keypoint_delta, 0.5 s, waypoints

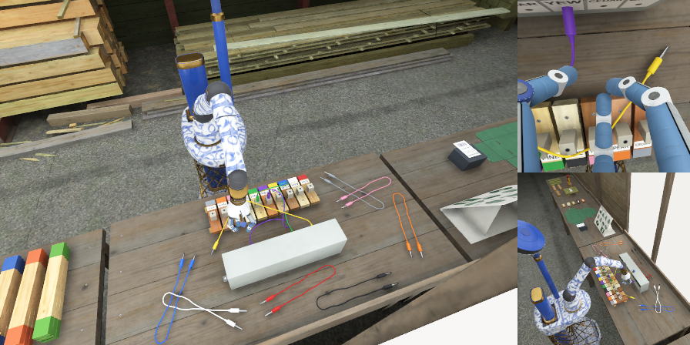R -108 968 515, -6 98 -21, -96 0 26, 25, tips 0 -39 147, 10 6 147, -10 6 147. Base. Camera 1092, -2 77 64, 100 3 0

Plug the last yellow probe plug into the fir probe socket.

R391549473492505509488501524i501500500m500500500 B500500500
